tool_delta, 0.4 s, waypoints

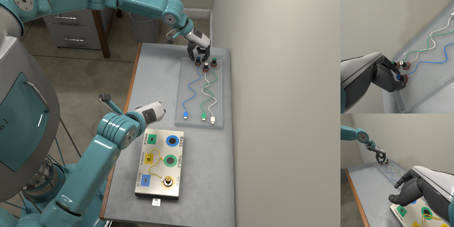R -71 699 482, -22 82 53, 92 0 38, 13, tips 15 27 124, 15 67 125, 7 44 74. L 112 803 814, 0 100 0, -99 0 11, 13, tips 15 -27 125, 15 -67 126, 7 -43 74. Base. Camera 839, 0 83 56, 100 0 0

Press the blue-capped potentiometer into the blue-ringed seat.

R500500500500500500500t499500500i499500500m500500500 L500500505500500500487t500491500i501511500m500500500 B500500500
